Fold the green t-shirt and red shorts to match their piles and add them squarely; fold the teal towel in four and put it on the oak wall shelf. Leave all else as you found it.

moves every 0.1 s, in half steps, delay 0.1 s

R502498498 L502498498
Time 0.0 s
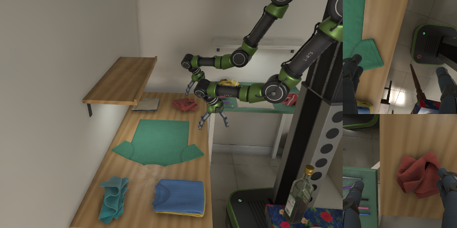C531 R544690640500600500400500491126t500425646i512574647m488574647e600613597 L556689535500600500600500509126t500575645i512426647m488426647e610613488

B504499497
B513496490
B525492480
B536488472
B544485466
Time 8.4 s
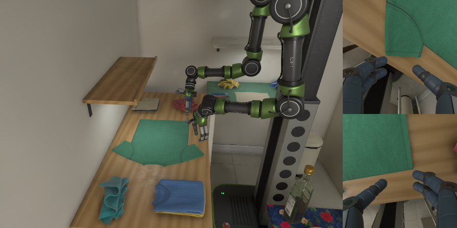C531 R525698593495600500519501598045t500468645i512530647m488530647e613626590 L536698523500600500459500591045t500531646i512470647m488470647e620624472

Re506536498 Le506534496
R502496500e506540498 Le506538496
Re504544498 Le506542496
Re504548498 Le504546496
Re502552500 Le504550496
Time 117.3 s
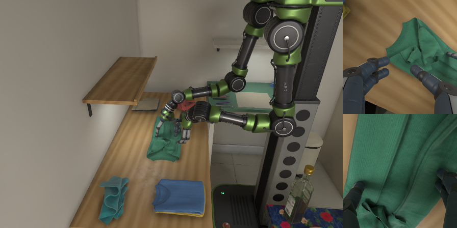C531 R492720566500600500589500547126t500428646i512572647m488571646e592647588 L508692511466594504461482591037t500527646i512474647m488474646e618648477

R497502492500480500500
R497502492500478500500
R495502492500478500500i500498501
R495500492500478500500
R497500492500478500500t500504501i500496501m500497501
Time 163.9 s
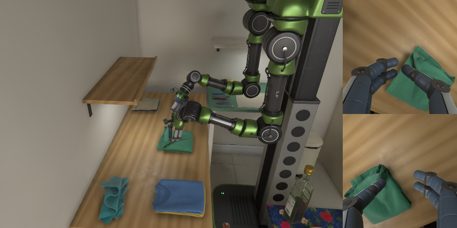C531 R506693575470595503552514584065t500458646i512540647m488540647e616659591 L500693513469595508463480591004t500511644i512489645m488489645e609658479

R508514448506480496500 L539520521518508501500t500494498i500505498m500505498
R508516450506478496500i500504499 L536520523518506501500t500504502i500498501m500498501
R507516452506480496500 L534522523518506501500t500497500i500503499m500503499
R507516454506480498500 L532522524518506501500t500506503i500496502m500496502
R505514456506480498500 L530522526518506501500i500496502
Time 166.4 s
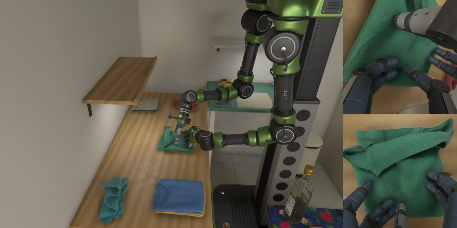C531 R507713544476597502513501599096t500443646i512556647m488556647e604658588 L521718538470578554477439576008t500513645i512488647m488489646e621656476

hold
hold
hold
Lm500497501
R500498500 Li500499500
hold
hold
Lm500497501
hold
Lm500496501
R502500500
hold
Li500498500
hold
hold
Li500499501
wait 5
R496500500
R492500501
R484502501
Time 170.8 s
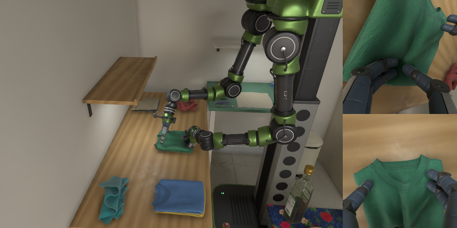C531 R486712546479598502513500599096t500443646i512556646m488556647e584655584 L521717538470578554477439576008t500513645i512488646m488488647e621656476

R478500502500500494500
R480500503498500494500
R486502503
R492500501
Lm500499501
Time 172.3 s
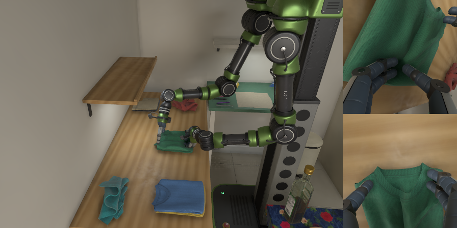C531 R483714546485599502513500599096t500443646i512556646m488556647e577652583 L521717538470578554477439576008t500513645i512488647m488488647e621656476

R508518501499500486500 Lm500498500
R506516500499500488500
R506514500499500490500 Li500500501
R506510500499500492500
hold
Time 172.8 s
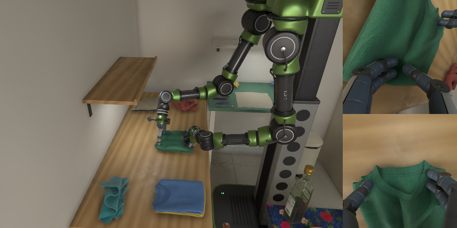C531 R484717546493600501513500599096t500443646i512556646m488556647e573650582 L521717538470578554477439576008t500513645i512488647m488488646e621656476

R504502500
R502500500
hold
Li500499499
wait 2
R502500500m500501499
R502502500
R502506500
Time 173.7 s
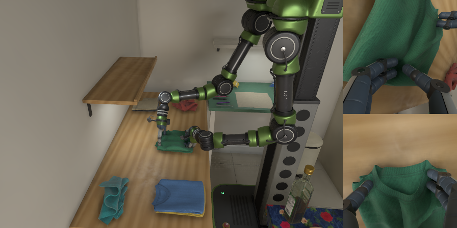C531 R484718546495600501513500599096t500443646i512556646m488556646e573650582 L521717538470578554477439576008t500513645i512488646m488488646e621656476

R502506500
R502508500
R502506500 Li500499501
R502506500
Rt500500499m500500501
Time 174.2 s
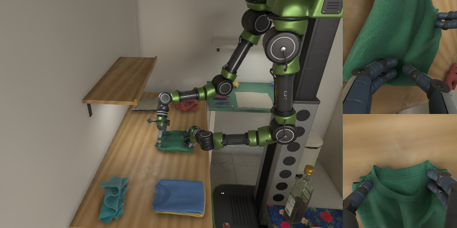C531 R484719546495600501513500599097t500443646i512556646m488557646e573650582 L521717538470578554477439576009t500513645i512488647m488488646e621656476

Rm500499501
hold
Rt500501500m500499501 Lm500499501
Rm500499501
hold
Rm500498501
hold
Li500500499
Li500500499
R502500500t500500501 Li500499500
R502492502498500500500 Li500499501m500498500
R504480502
R506470502m500498500
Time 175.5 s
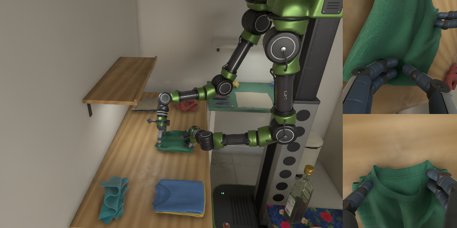C531 R484718546495600501513500599096t500443646i512556646m488556647e573650582 L521717538470578554477439576008t500513645i512488647m488488647e621656476

R510464501
R514468501m500500499
R518476501
R524488500m500502500
R532494500m500501500
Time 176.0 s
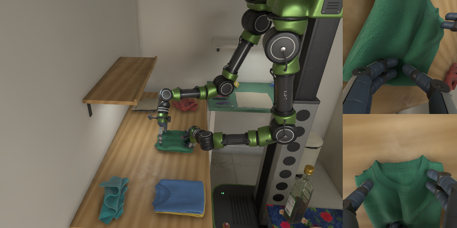C531 R486713546495600500513500599095t500443646i512556646m488555647e576652583 L521717538470578554477439576008t500513645i512488647m488488647e621656476

R538498499
R542500499
R536500499
R528506500498500498500
R520516499
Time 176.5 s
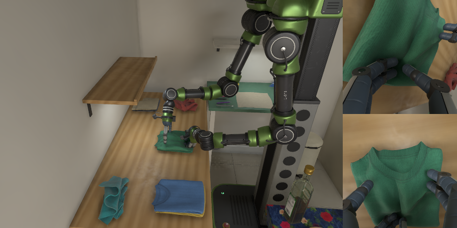C531 R493712546495600500513500599096t500443646i512556646m488556647e583654584 L521717538470578554477439576008t500513645i512488647m488488647e621656476

R514526499
R510528501500500498500
R506524500500500498500 Lm500499500
hold
hold
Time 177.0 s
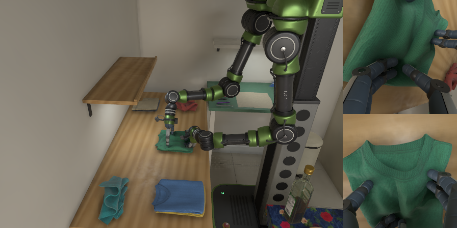C531 R496717546496600500513501599096t500443646i512556646m488556647e583654584 L521717538470578554477439576008t500513645i512488647m488488646e621656476

hold
Rt500500499
Rm500501500 Lm500498501
R502502500
R502504500
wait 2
R502502500
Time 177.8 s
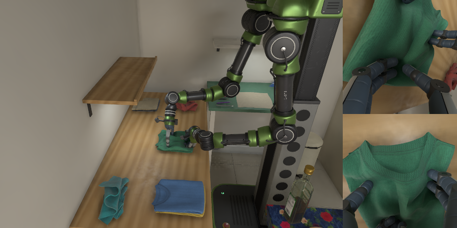C531 R495718546497600500513500599096t500443645i512556646m488556647e583654584 L521717538470578554477439576008t500513645i512488647m488488647e621656476

R502504500t500500501
hold
hold
hold
R502504500i500500501
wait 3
Rt500502500i500498500m500497500
R502494502t500510501i500493501m500491501 L502494500t500509500i500490499m500489500
R504476502500500502500t500520500i500485501m500484501 L502482498502500500500t500513500i500484499m500482500
R504456502500500506500t500527498i500478500m500477500 L504468496i500482499m500481499
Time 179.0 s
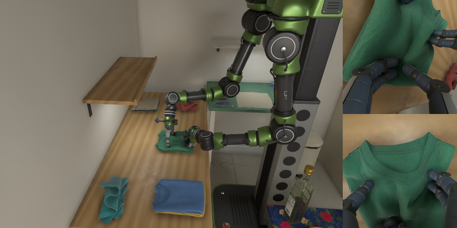C531 R495717546497600500513500599082t500451647i512551648m488550647e583654584 L521716538470578555477438575021t500520645i512482646m488482646e622656476

R506440500499500510500t500525496i500479498m500478498 L505458490i500485500m500484500
R510438503499500510500t500525493i500477495m500476496 L505454486496502502500i500493500
R516448507497502512500t500523493i500477495m500477495 L505456482490506501500i500502501m500498500
R519458513495502512500t500518494i500480495m500480495 L503460480482508501500i500505501m500505500
R525468520493502510500t500491505i500503503m500503503 L502464478478510500500i500505501m500507500
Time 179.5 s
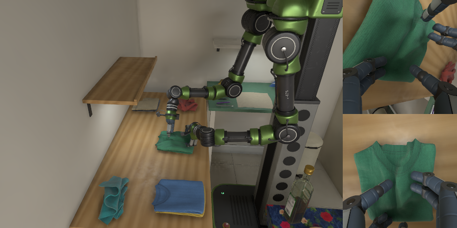C531 R497707547490599500514502599016t500486640i512520643m488519643e589656585 L521709536470579553479440577040t500526645i512471646m488467646e624656476

R519478517i500508504 L501476482482508501500m500506500
R513490511498500504500 L501486488490504501500i500502500m500504500
L502496496
hold
hold
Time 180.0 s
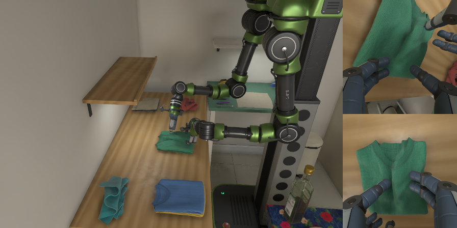C531 R499704549486599497514505599033t500474645i512525647m488525647e594657587 L521705533472584547482448583034t500526645i512475647m488475646e624656476

R513496511498500502500 L501496492496504500500
R528496522496502504500 L501494482490506501500
R545494537494502506500 L500490470484510501500
R557492546493502508500 L501490462478512500500
R562490553491502507500 L501486456476514500500
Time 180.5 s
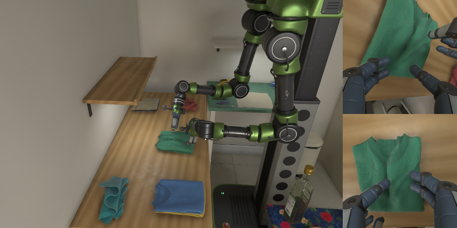C531 R506703555483598494515509599033t500474645i512525647m488525647e602658589 L521704528474588541487455589034t500526645i512475647m488475646e624656477

R564490553491502507500 L501486456474516500500
R564492555491502507500 L501488456474516500500
R564492553491502507500 L499488456474516500500
R564492555491502507500 L499488456474516500500
R562492553491502507500 L501486456476514502500
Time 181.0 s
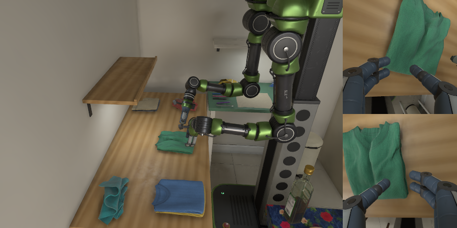C531 R519701566477597488516516597033t500474645i512525647m488525647e619658591 L521702518477594527498472596034t500526645i512475647m488475646e620657479

R555494544493502508500 L503490462480512501500
R542494533496502506500 L502492472484510501500
R527496518 L501496482
L501496492
hold
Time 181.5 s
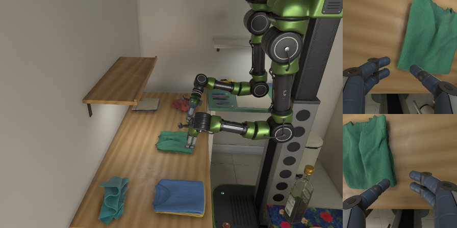C531 R526700571474595485516519597033t500474645i512525647m488525647e629657589 L521701513478595520503480598034t500526645i512475647m488475646e619657480

hold
hold
R502506494500498498500i500499500m500499500 L502506504500502498500m500499500
R505514488498496496500t500504499i500497499m500496499 L502514506500504496500t500496499i500504499m500502500
R505524480498492494500t500502500i500498500m500498500 L501524510500508494500t500499500i500502500
R506532474497490492500t500505499i500496499m500496499 L501532512501510492500t500495499i500504499m500504499
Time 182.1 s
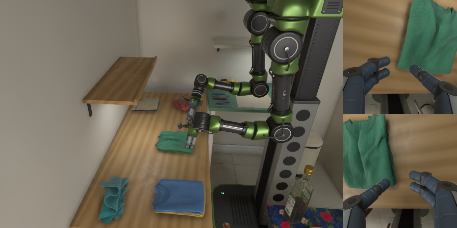C531 R526702570476596485515519597030t500476645i512523646m488523646e628657590 L521702514479596520504481598032t500525645i512476646m488475646e617657480

R506536472497488492500t500500501i500500501m500501500 L501536512501512492500t500501500i500499500m500499500
R504538474497488492500i500501500m500501500 L499538512501512492500i500499500m500500501
R504538476499490492500 L501540512501510492500t500502501m500499501
R502540478498490494500t500499500 L501540512500510494500
R501542482 L503542512500506496500
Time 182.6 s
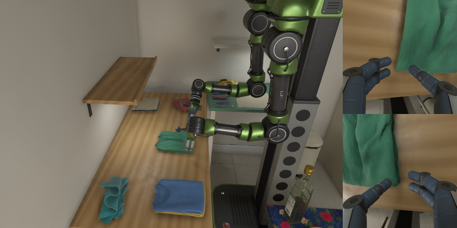C531 R527710564483597481509520598029t500476646i512523646m488523646e624658590 L521710517486597522511480597031t500525645i512477646m488476647e612658480

R501542486 L503542510
R501536488 L503536508
R503528492 L504528506
R502516494500500500500
R502508498
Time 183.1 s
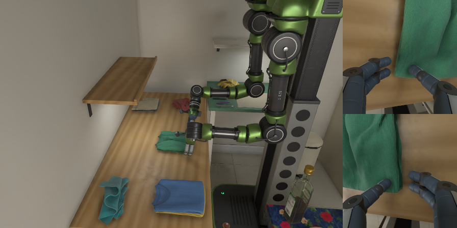C531 R527718562484597481507521598030t500476646i512523646m488523646e622658591 L521718519488597522513480597032t500525646i512477646m488476647e611658480

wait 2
R502498500
hold
L502500500
R502500500 L502502500
R502502500 L502504500
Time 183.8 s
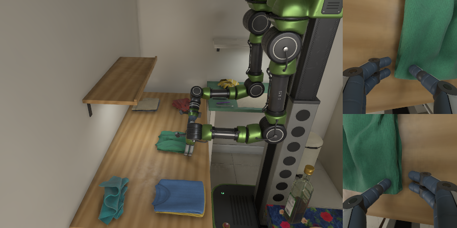C531 R527718562484597481507521598030t500476646i512523646m488523646e622658591 L521718519488597522513480597032t500525646i512477646m488476647e611658480

R502504500
R502504500
R502504500
R502504500 L502500500
R502504500 L502502500
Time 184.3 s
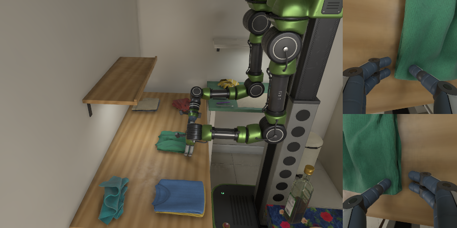C531 R527719562484597481507521598030t500476646i512523646m488523646e622658591 L521719519488597522513480597032t500525646i512477646m488476647e611658480

R502504500
R502504500
R502504500
hold
L500502500
Rm500501501
hold
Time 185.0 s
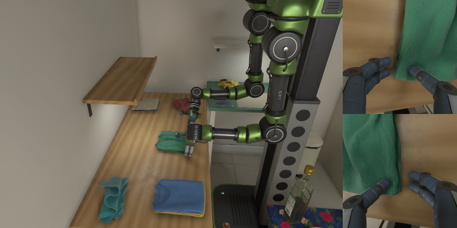C531 R527719562484597481507521598030t500476646i512523646m488522646e622658591 L521719519488597522513480597032t500525646i512477646m488476647e611658480

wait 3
Rm500502502 L502492498500496494500
L502484498499492488500
L500476496497486480500
L500474496496480476500
Rm500503501 L502480498497474480500
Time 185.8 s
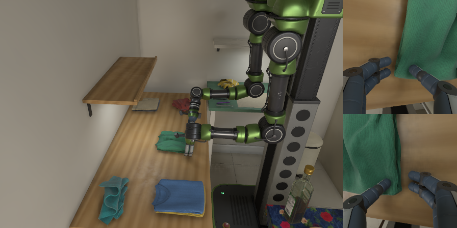C531 R527719562484597481507520598030t500476646i512523646m488522647e622658591 L521717518494598521506480598031t500525646i512477646m488476647e608658480

L504490500497470488500
L508496501498466496500
L510498501498464498500
L512498501500462500500
Rm500504501 L510498503500462500500
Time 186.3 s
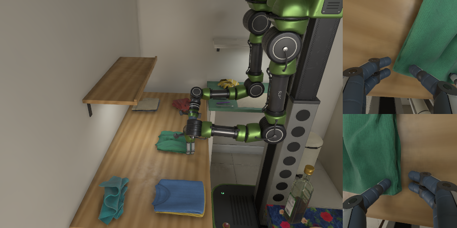C531 R527719562484597481507520598030t500476646i512523646m488522647e622658591 L522715518497598518483482597031t500525646i512477646m488476647e613658479

L512500503500464500500
L512500503500464500500
L510498503500464500500
L510498505498462502500
L508498505498462502500
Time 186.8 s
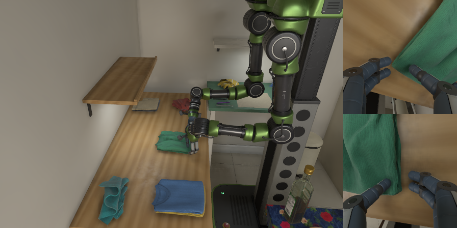C531 R527719562484597481507520598030t500476646i512523646m488523646e622658591 L524715519493598517458482589032t500525646i512477646m488476647e620657477

L508502505498464500500
L504508504500468500500
Rt500500499 L504516504500472500500
L502520504500478500500
Rm500504502 L502520502500484500500
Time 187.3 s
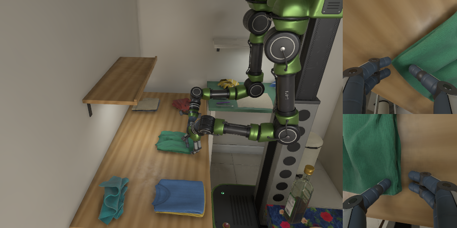C531 R527719562484597481507520598030t500476645i512523646m488523646e622658591 L525716520490598514438483577032t500525646i512477646m488476647e624655474

hold
Rm500505502
Rt500500501 L500502500500498502500
hold
hold
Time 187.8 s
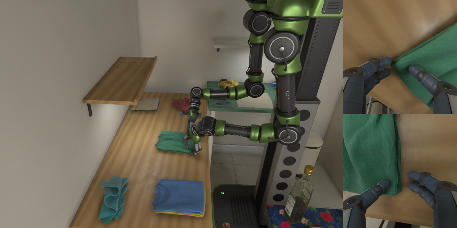C531 R527719562484597481507520598030t500476645i512523646m488523647e622658591 L525719520488598513434482573031t500525646i512477646m488476647e624655473

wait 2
L502500500
L502502500
hold
R502502500
Rm500506501 L500502500
hold
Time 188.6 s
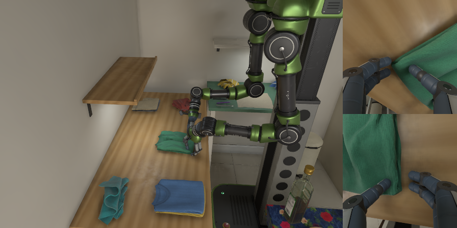C531 R527719562484597481507520598030t500476646i512523646m488523647e622658591 L525719520488598513434482573032t500525646i512477646m488476647e624655473

R502504500 L500502500
hold
L502502500
hold
Rm500505502
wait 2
Rt500505500i500496500m500497501 L500500500t500495500i500504500m500505500
R502502498m500495500 L500500502
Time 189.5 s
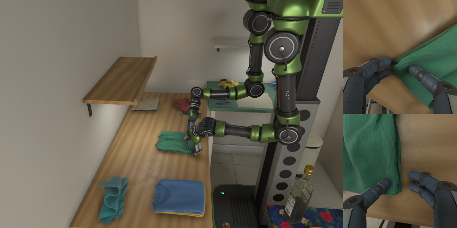C531 R527719562484597481507520598029t500477646i512523646m488523647e622658591 L525719520488598513434482573030t500524646i512477646m488477647e624655473

R502502496t500505500i500496500m500495500 L498500502t500495500i500504500m500505500
R500502494t500505500i500496500m500494500 L498500502t500494500i500504500m500505500
R500502494t500505500i500496500m500495500 L498502502t500494500i500504500m500505500
Rt500505500i500496500m500495500 L500502504t500494500i500504501m500505500
R502500496t500506500i500496500m500495500 L500502504t500494500i500504501m500506500
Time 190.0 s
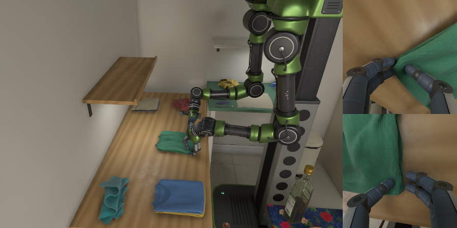C531 R527719561484597481507521598015t500484646i512517646m488515647e622658591 L524720520488598513434482573017t500517646i512483647m488484647e624656473

R502500496t500506500i500496500m500495500 Lt500493499i500505500m500506500
R502500496t500506500i500496500m500495500 L500502502t500493499i500506499m500506499
R500502496t500507499i500495500m500494499 L500502502t500498499i500506499m500506499
R500504496t500507499i500495500m500494500 L498502502i500506500m500506500
R500504496t500507499i500495500m500494500 L498504502i500505500
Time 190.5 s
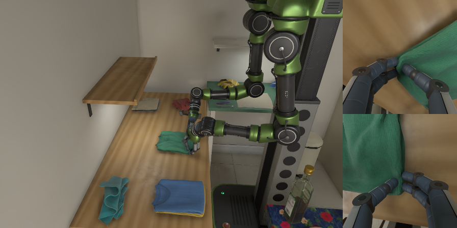C531 R526719560484597480507521598003t500490646i512511647m488509647e622658591 L524720521488598513434482573006t500514646i512490647m488492647e623656473

R502502496t500501499i500495500m500495500 L498502504i500505500m500505500
Ri500495500m500493499 Li500506499m500506499
Ri500494500m500492499 L500502502i500506499m500507499
Ri500494499 Li500506499
Ri500493499 Li500506500
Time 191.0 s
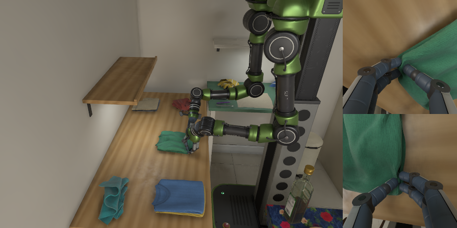C531 R527719560484597481507521598000t500488646i512506647m488504648e622658591 L524720521488598513434482573002t500515646i512495647m488496648e623656473

Rt500507498i500495498m500494497 Lt500491497i500507497m500508496
Rt500516493i500489494m500487493 Lt500481492i500514493m500515492
Rt500525487i500483490m500481489 Lt500474487i500519489m500521489
Rt500526485i500481489m500479488 Lm500520489
Li500517490
hold
Rt500524487
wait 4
L502500500
R502492500e498490500 L502492500e498490500
R502476500e498474500 L502476500e498474500
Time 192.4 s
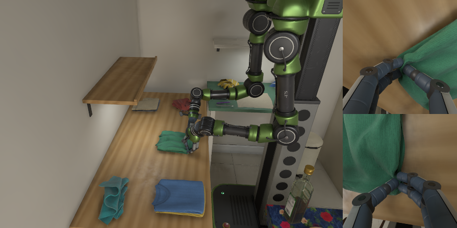C531 R527719560484597481507521598000t500490645i512503646m488503647e622658591 L523719521488598513434482573000t500513645i512498646m488497647e623656473

R500456500e500458500 L502456500e500458500
R500438500e500448500 L502438500e500448500
R502434500e500446500 L502434500e500446500
R502438500e500446500 L502438500e500446500
R502444500e500446500 L502444500e500446500
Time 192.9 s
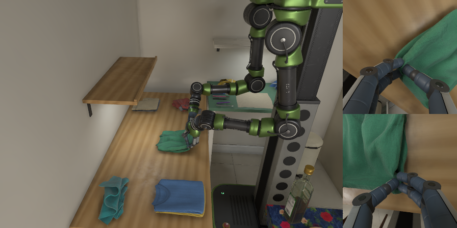C531 R527707560484597481507521598000t500491645i512503646m488503647e622648591 L524707521488598513434482573000t500512645i512498646m488497647e623646473

R502446500e500446500 L502446500e500446500
R502446500e500446500 L502448500e498446500
R502448500e500446500 L502448500e498446500
R502452500e498446500 L502452500e498446500
R502462498e498450500 L502462500e498450502
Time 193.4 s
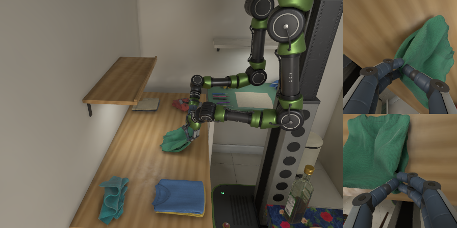C531 R527697560484597481507521598000t500491645i512503646m488503647e622637591 L524698521488598513434482573000t500512645i512498646m488497647e623635473

hold
hold
hold
R500498500
hold
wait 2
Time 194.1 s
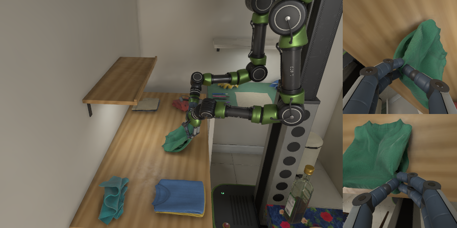C531 R526695560484597481507521598000t500491645i512503646m488503647e622633591 L524695522488598513434482573000t500512645i512498646m488497647e622631473

R498486502500500496500 L500486500498500496500
R494472502503500492500 L496472500497500490500
R488454501505500486500 L490454499495500484500
R486444499507500482500 L486444497495500480500
R484440499508502478500 L484438495494500477500
R482438499508502478500 L484436493494500475500t500477488
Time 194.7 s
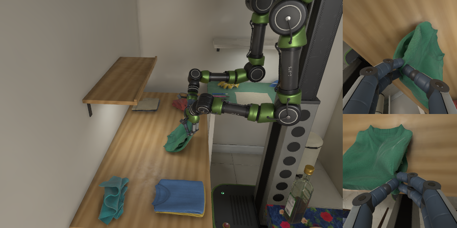C531 R524687560493598484509517598000t500491645i512503646m488503647e616634591 L522687521499599511433491573000t500512645i512498646m488497647e616632476

R484438497506500478500 L485436491494500475500
R484438497505500480500 L485438489494500477500
R486440493505500482500 L487440487495500480500
R485442489505500484500 L485442485495500484500
R485444481503500486500 L485444479495502486500
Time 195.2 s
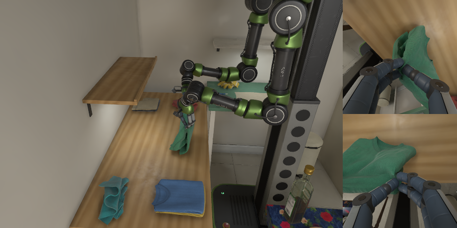C531 R521676559506599487511512599000t500491645i512503646m488503647e604633590 L519676519513599507432504573000t500512645i512498646m488497647e605634480

R484444473503500488500 L486444473495502486500
R484446467503500490500 L484446467497502486500
R485448463503500490500 L484448465497500488500
R488458465501500492500 L486458467497500490500
R492466471501498492500 L490468473497500492500
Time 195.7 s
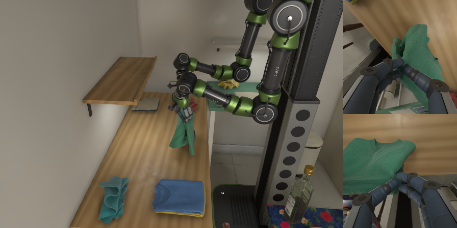C531 R518665553514598490512509599000t500491645i512503646m488503647e594632588 L516665513522597504433512574000t500512645i512498646m488497647e595634482

R497480482 L495480484
hold
hold
hold
hold
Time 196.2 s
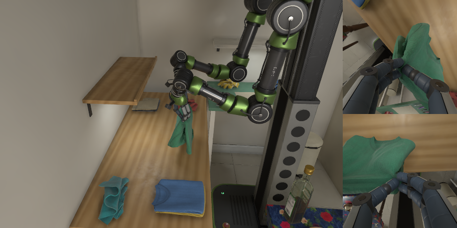C531 R517662550517598490511508599000t500491645i512503646m488503647e592632587 L515662511525597503434515574000t500512645i512498646m488497647e593633482

hold
hold
hold
hold
hold
